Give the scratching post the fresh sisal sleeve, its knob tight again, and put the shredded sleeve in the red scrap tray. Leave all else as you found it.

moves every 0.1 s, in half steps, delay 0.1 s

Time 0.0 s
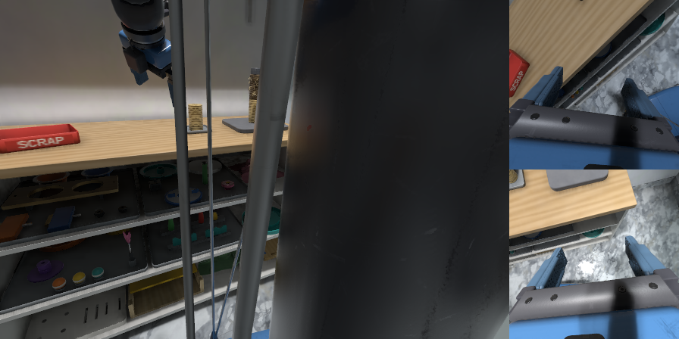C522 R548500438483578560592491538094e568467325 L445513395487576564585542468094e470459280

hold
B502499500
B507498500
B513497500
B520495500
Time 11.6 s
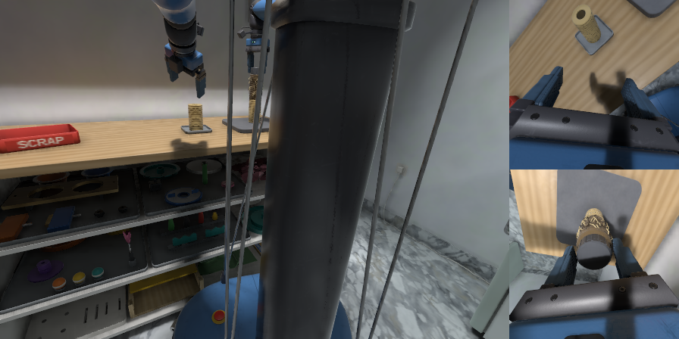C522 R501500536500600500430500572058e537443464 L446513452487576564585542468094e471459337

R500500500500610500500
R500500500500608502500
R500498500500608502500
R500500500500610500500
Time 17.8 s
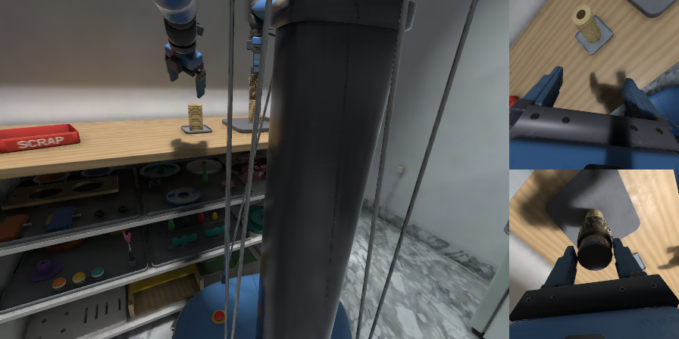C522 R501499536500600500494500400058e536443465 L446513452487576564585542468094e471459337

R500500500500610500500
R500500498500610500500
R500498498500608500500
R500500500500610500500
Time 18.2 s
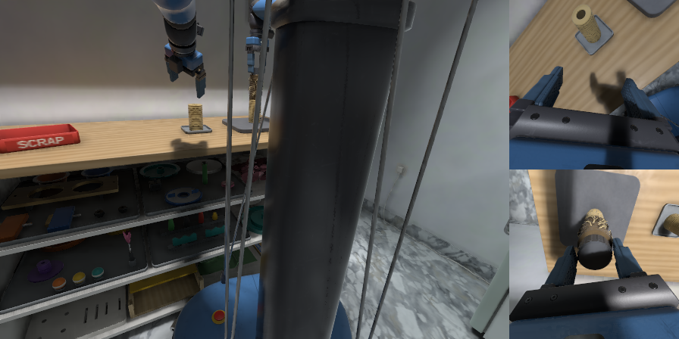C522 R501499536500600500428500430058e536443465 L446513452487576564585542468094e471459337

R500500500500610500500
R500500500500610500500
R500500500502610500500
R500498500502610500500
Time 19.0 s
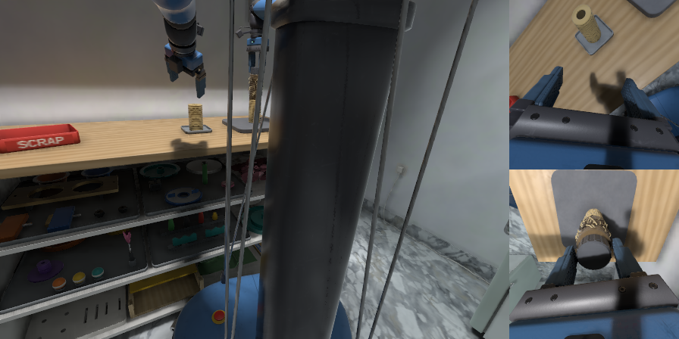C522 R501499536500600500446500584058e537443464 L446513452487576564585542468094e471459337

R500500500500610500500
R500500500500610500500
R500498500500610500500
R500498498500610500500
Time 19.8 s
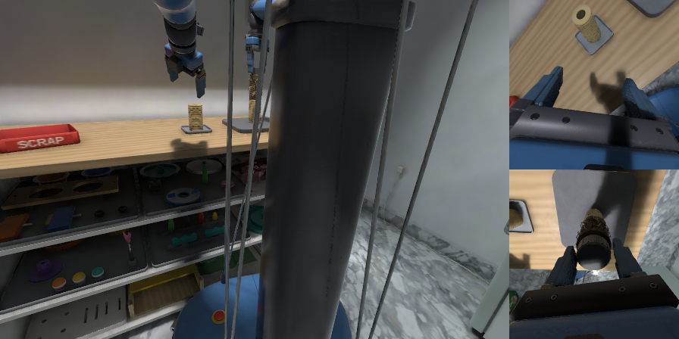C522 R501499536500600500577500564058e536443465 L446513452487576564585542468094e471459337

R502500500500502500500
hold
hold
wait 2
R502500500500454500500
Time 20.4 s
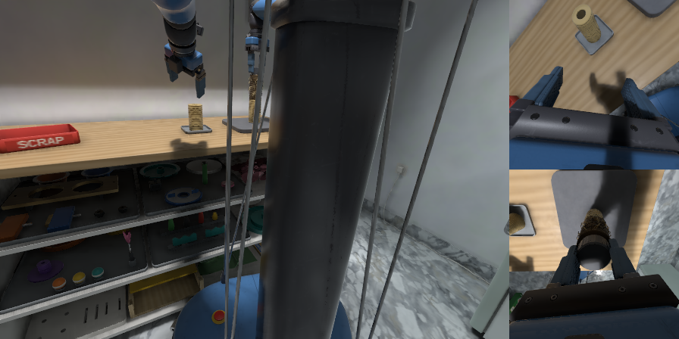C522 R501499536500600500580500561047e536443465 L446513452487576564585542468094e471459337

R502500500500408500500
R502500500500390500500
R502500500500388500500
R502500500500388500500
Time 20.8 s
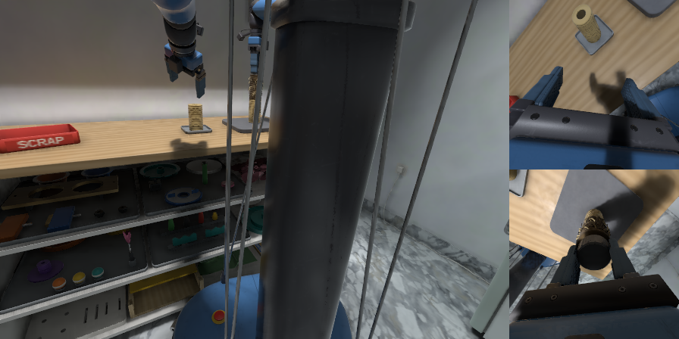C522 R500499536500600500537500593047e536443465 L446513452487576564585542468094e471459337

R502500500500390500500
R502500500500390500500
R502500502500388500500
R502500502500388500500
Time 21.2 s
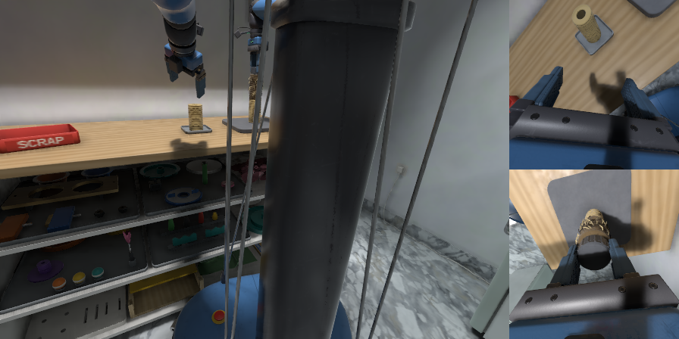C522 R501499536500600500456500590047e536443465 L446513452487576564585542468094e471459337

R502500502500388500500
R502500502500388500500
R502500502500388500500
R502500502500390500500
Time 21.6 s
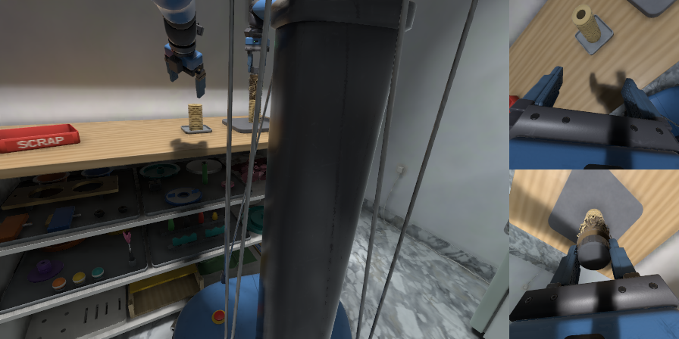C522 R501499536500600500401500516047e536443465 L446513452487576564585542468094e471459337

R502500502500390500500
R502500502500388500500
R502500502500388500500
R502500502500388500500
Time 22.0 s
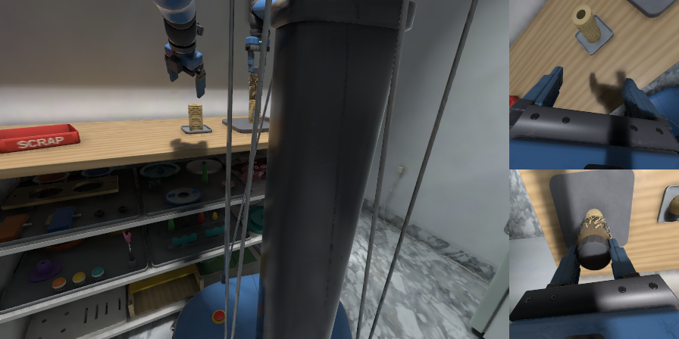C522 R501499536500600500422500438047e536443465 L446513452487576564585542468094e471459337

R502500502500388500500
R502500502500388500500
R502500502500388500500
R500500502500390500500
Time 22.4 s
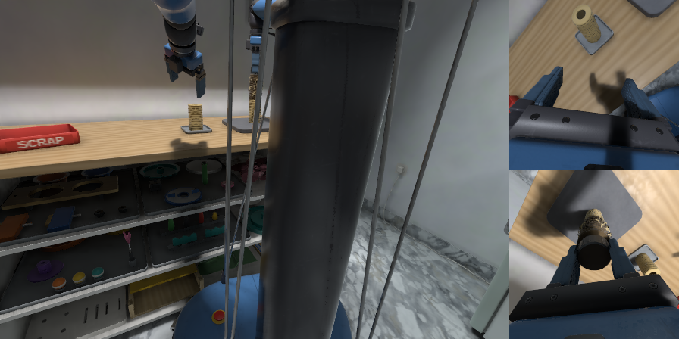C522 R501499536500600500484500401047e537443465 L446513452487576564585542468094e471459337

R500500502500390500500
R500500500500388500500
R502500500500390500500
R502500500500390500500
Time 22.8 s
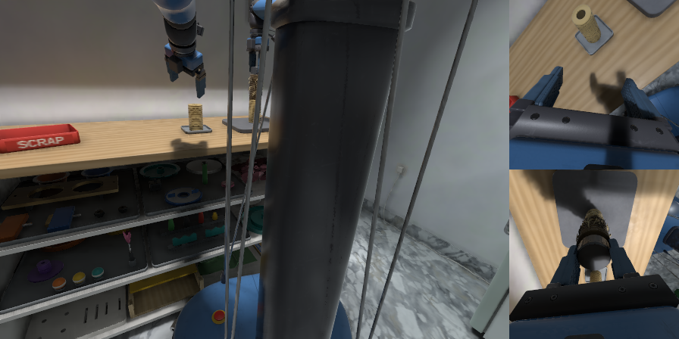C522 R501499536500600500571500429047e536443465 L446513452487576564585542468094e471459337

R502500500500390500500
R502500500500390500500
R502500500500396500511
R502500500500430500500
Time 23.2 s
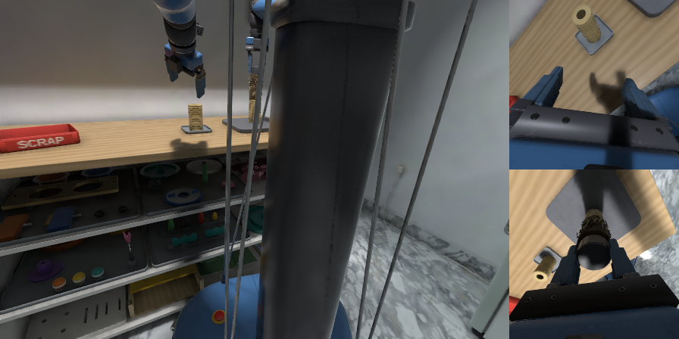C522 R501499536500600500600500505047e537443465 L446513452487576564585542468094e471459337

R502500500500468500500
hold
hold
hold
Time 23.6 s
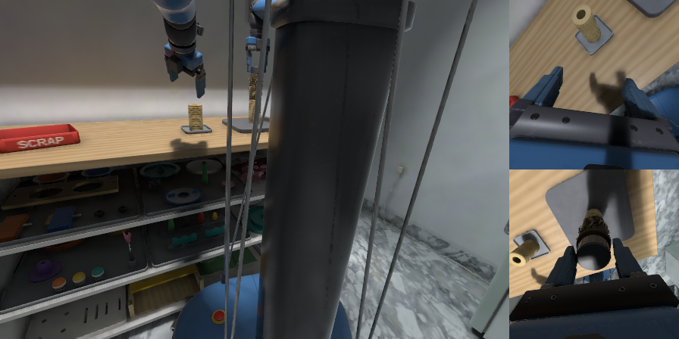C522 R501499536500600500596500528058e537443465 L446513452487576564585542468094e471459337

hold
hold
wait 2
R500498500500546500500
R500498500500592500500
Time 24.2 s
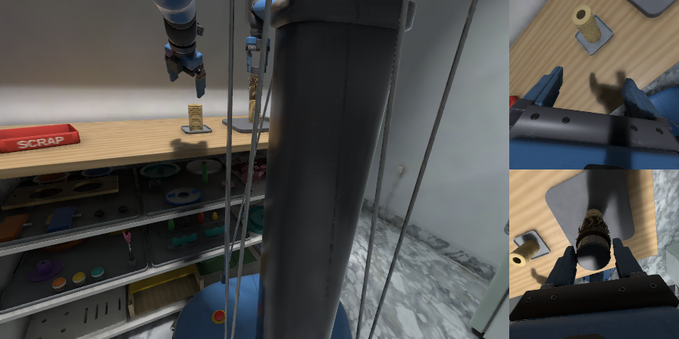C522 R501499536500600500596500528058e537443465 L446513452487576564585542468094e471459337

R500500500500608500500
R500500500500610500500
R500500500500610500500
R500500500500610500500
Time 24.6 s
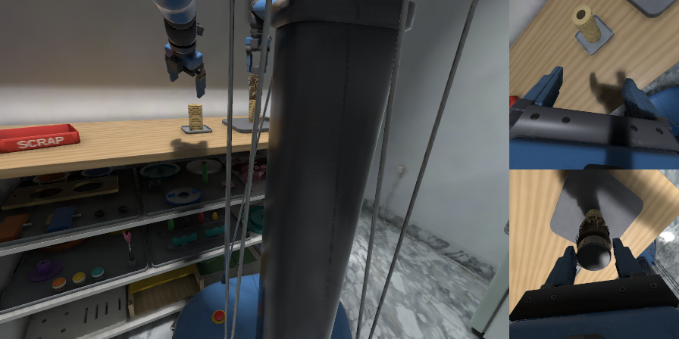C522 R501499536500600500589500454058e537443465 L446513452487576564585542468094e471459337

R500500500500610500500
R500498498500610500500
R500498498500610500500
R500500500500608500500
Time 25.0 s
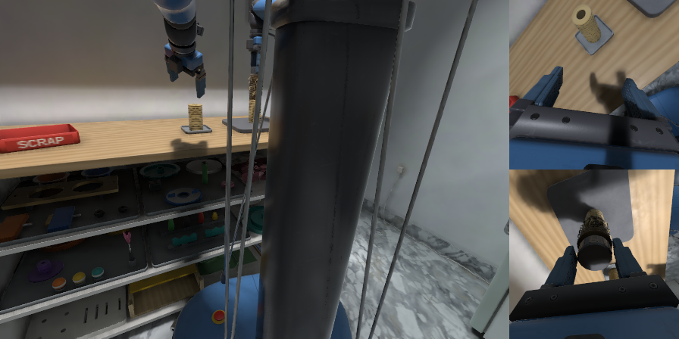C522 R501499536500600500525500403058e537443464 L446513452487576564585542468094e471459337

R500500500500608500500
R500498500500610500500
R500500500500610500500
R500500500500610500500
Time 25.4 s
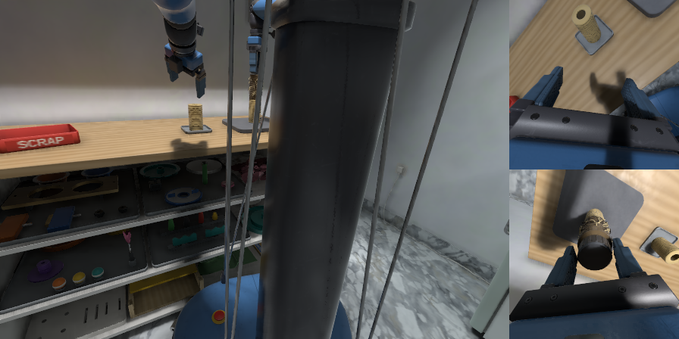C522 R501499536500600500445500417058e537443464 L446513452487576564585542468094e471459337

R500500500500610502500
R500498500500610502500
R500498500500610500500
R500500500500610500500
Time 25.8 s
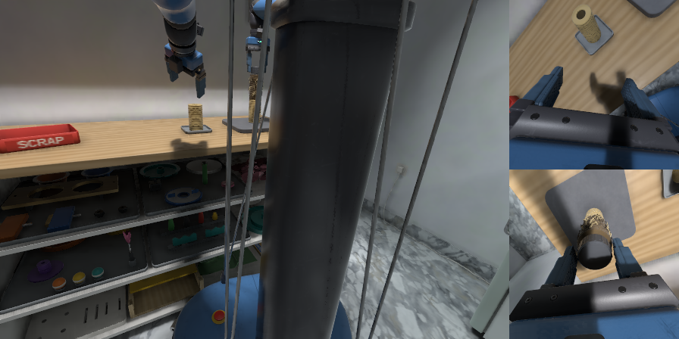C522 R501499536500600500401500486058e537443464 L446513452487576564585542468094e471459337

R500500498500610500500
R500500498500610500500
R500500500500608500500
R500500500500608502500
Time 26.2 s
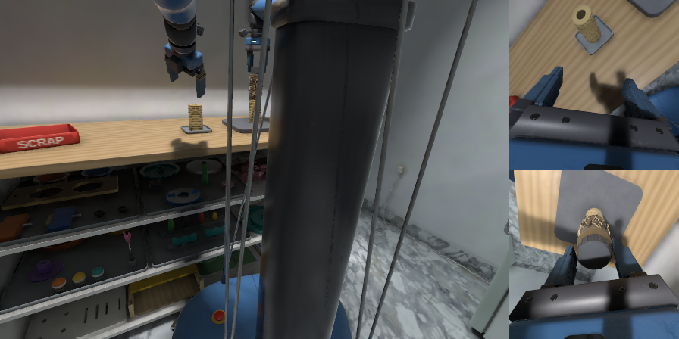C522 R501499536500600500423500564058e537443464 L446513452487576564585542468094e471459337

R500498500500610502500
R500500500500610500500
R500500500500610500500
R500500500500610500500
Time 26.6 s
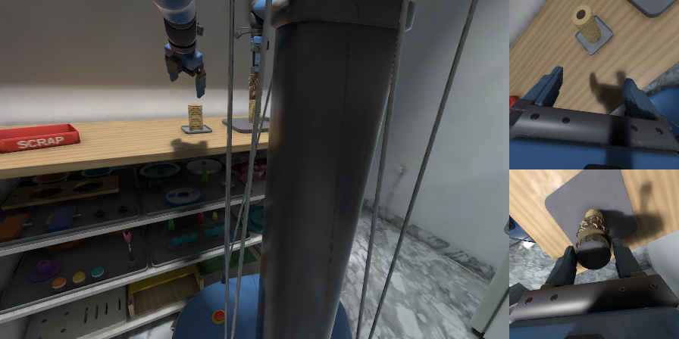C522 R501499536500600500485500599058e537443465 L446513452487576564585542468094e471459337

R500498500500610500500
R500498500500604500478
R500500498500568500500
R500500498500532500500
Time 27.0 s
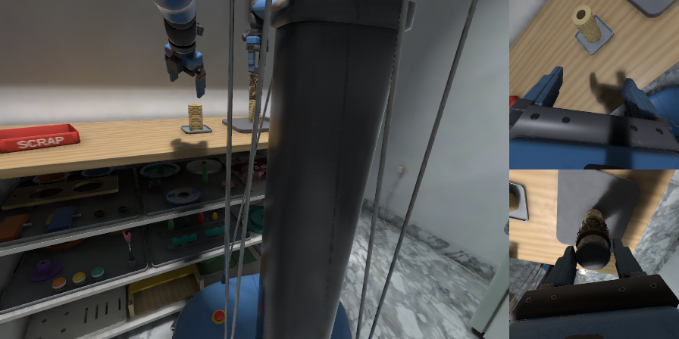C522 R501499536500600500570500571058e537443465 L446513452487576564585542468094e471459337

hold
hold
hold
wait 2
R502498502500454500500
